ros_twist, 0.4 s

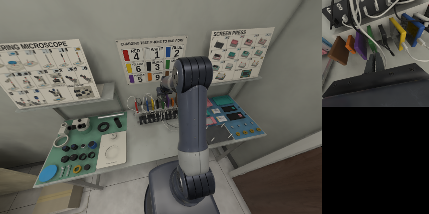R 638 -11 187, 45 1 -89, 0 100 1, 6. Base. Head -12 48. Camera 18 137 762, 65 -14 -74, -21 -98 0

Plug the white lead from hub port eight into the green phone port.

twist: {linear: {x: 0.005, y: -0.002, z: -0.007}, angular: {x: -0.02, y: 0.01, z: 0.00}}
gripper: {position: 0.000}
cmd_vel: {linear: {x: 0.000, y: 0.000}, angular: {z: 0.000}}
head: {pan: 0.00, tilt: 0.00}
